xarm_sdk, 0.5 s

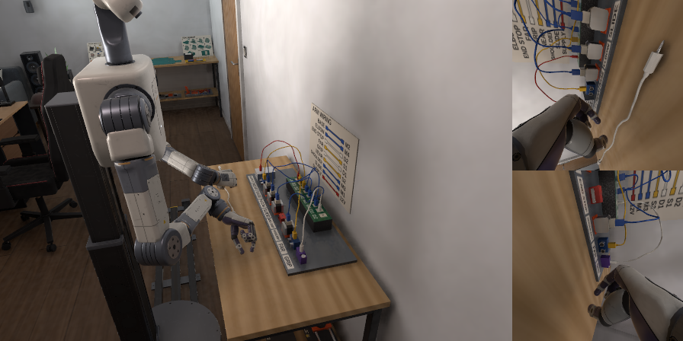R 350 -160 57, 1 -71 -71, 100 2 0, 8, tips 15 30 125, 15 64 125, 7 43 75, -10 40 66, -22 39 60. L 345 265 59, 0 71 -71, -100 -1 0, 12, tips 15 -28 124, 15 -66 125, 7 -43 75, -10 -40 66, -21 -39 60. Base. Camera 212 -1041 850, 18 86 -48, 97 -22 -4
right.set_servo_cartesian([349.7, -160.1, 57.1, -180.0, 44.9, 91.1])
right.set_gripper_position(74)
right.move_thumb(14.8, 30.1, 124.6)
right.move_index(15.2, 63.5, 125.1)
right.move_middle(6.6, 43.5, 74.5)
right.move_ring(-9.7, 39.8, 66.0)
right.move_little(-21.6, 38.9, 59.6)
left.set_servo_cartesian([345.2, 265.4, 58.9, -179.7, 45.1, -89.4])
left.set_gripper_position(107)
left.move_thumb(14.8, -27.7, 124.1)
left.move_index(15.0, -66.2, 125.0)
left.move_middle(6.6, -43.4, 74.7)
left.move_ring(-9.9, -39.8, 66.0)
left.move_little(-21.1, -38.9, 59.5)
base.move(0.0, 0.0, 0.0)

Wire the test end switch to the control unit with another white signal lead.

right.set_servo_cartesian([349.7, -159.7, 57.3, -180.0, 45.0, 91.1])
right.move_index(14.8, 63.7, 125.4)
right.move_middle(6.6, 43.5, 74.6)
right.move_ring(-9.7, 40.0, 65.9)
right.move_little(-21.3, 39.1, 59.5)
left.set_servo_cartesian([344.9, 266.0, 59.1, -179.7, 45.1, -89.4])
left.set_gripper_position(108)
left.move_thumb(14.8, -27.2, 124.4)
left.move_index(14.8, -66.8, 125.4)
left.move_middle(6.5, -43.3, 74.7)
left.move_ring(-9.9, -39.9, 65.7)
left.move_little(-21.3, -39.4, 59.3)
base.move(0.1, 82.2, 0.0)
